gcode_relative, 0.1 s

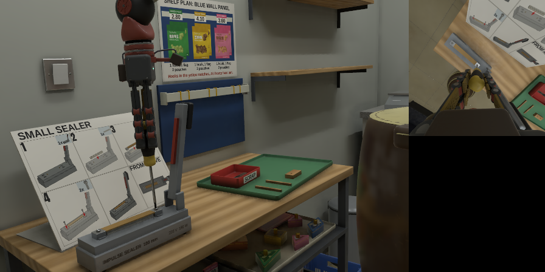R 498 402 241, -1 -1 -100, 91 -41 0, 32. Camera -318 636 380, 90 -41 -17, -42 -90 -5

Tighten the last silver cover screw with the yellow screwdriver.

G91 G1 X0.1 Y-0.6 Z-1.3 A0.0 B0.1 C-4.9 S22.5
